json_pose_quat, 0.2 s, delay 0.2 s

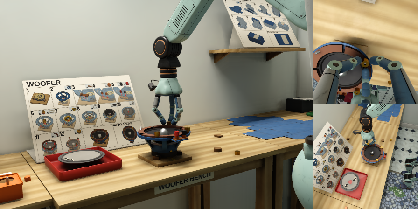R 521 83 114, 0 0 -100, -38 -93 0, 22, tips 0 -19 147, 16 9 146, -17 10 146. Base. Camera -349 746 321, 81 -57 -14, -58 -82 -3
{"arm": {"position": [0.521, 0.083, 0.114], "rotation": [0.001, 0.981, -0.192, 0.001], "gripper": 0.022, "thumb": [0.000, -0.019, 0.147], "index": [0.016, 0.009, 0.146], "middle": [-0.017, 0.010, 0.146]}, "base": [0.000, 0.000, 0.000]}

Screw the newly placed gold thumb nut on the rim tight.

{"arm": {"rotation": [0.001, 0.973, 0.230, 0.002], "gripper": 0.023, "thumb": [0.000, -0.020, 0.147]}}
